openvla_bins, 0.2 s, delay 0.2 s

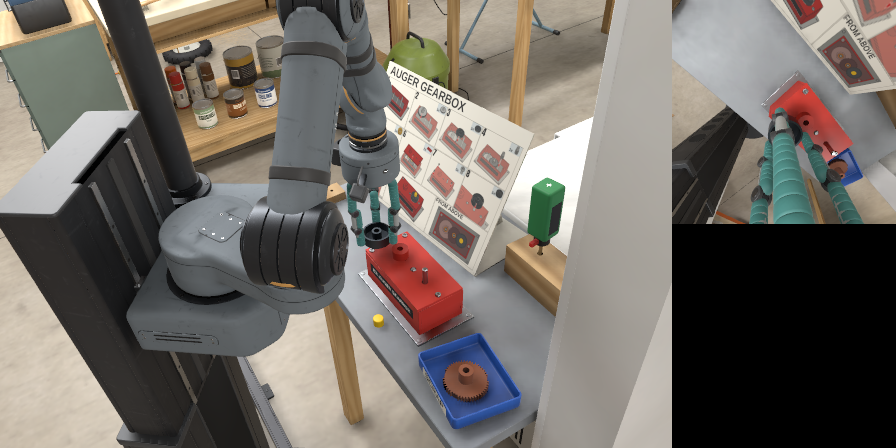R 76 14 1108, 11 76 64, 88 -38 29, 53. Base. Camera 1722, -11 -76 -64

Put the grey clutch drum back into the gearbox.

150 139 106 128 128 128 86 128 128 128
